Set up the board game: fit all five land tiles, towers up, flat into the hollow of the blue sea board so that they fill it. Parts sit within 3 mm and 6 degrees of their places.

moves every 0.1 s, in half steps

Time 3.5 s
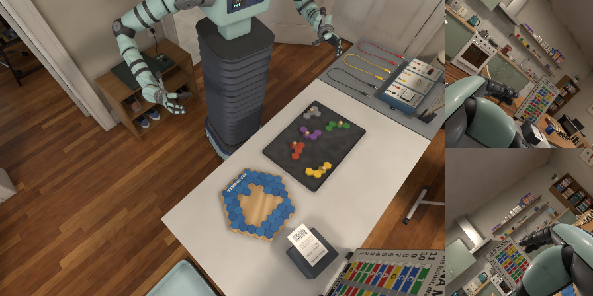C559 R458666398598487487485477404081t513490603i518589604m503590605e390645482 L595655452436497424423501564081t513510603i518411604m503411605e604677571

R502498500 L502498500
B501498500
B502493500
B504485500
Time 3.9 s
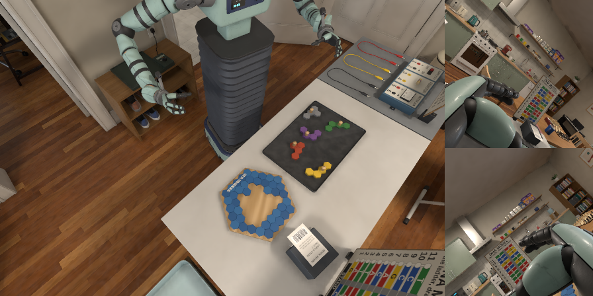C559 R457666398598487487485477404081t513490603i518589604m503590605e389646481 L594655452436497424423501564081t513510603i518411604m503411605e603677570

R495500497 B506477500
B508471500
B510464500
B512457500
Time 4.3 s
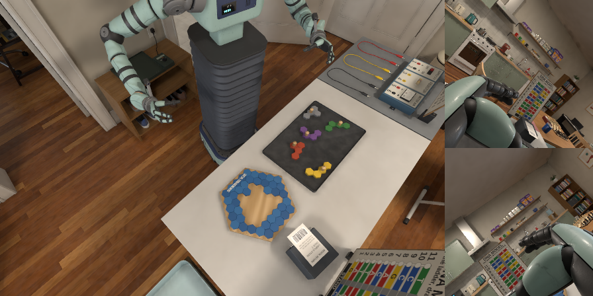C559 R446666387598487487485477404081t513490603i518589604m503590605e379645472 L583655441436497424423501564081t513510603i518411604m503411605e593677561

B514452500
B515448500
B516443500
B517439500
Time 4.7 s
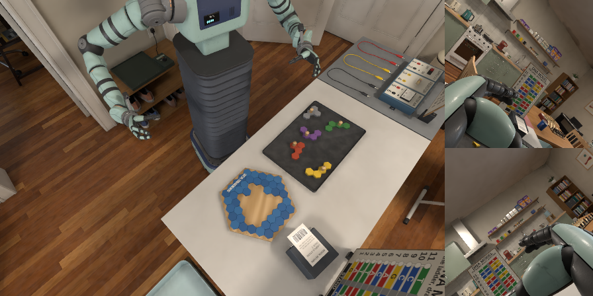C559 R430666372598487487485477404081t513490603i518589604m503590605e362645455 L568655426436497424423501564081t513510603i518411604m503411605e576677544

B518437500
B518435500
B518433500
B519433500
